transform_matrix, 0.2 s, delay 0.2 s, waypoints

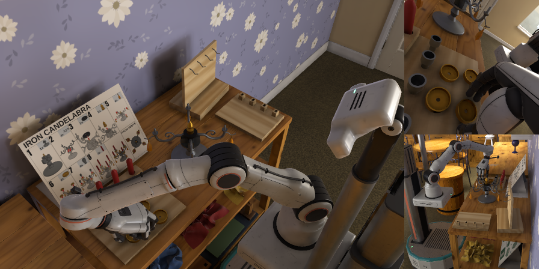R 464 392 34, 0 0 -100, -36 -93 0, 62, tips 22 24 177, 34 108 178, 9 108 178, -14 57 94, -30 55 85. Base. Camera -103 727 1154, 44 -53 -72, -76 -65 1
matrix: 0.932 -0.362 -0.001 0.464 -0.362 -0.932 -0.002 0.392 -0.001 0.002 -1.000 0.034; gripper: 0.062; thumb: 0.022 0.024 0.177; index: 0.034 0.108 0.178; middle: 0.009 0.108 0.178; ring: -0.014 0.057 0.094; little: -0.030 0.055 0.085
base: 0.000 0.000 0.000

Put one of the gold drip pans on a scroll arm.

matrix: 0.935 -0.354 -0.001 0.464 -0.354 -0.935 0.006 0.392 -0.003 -0.006 -1.000 0.031; gripper: 0.056; thumb: 0.022 0.028 0.177; index: 0.034 0.104 0.178; middle: 0.009 0.104 0.178; little: -0.029 0.055 0.085
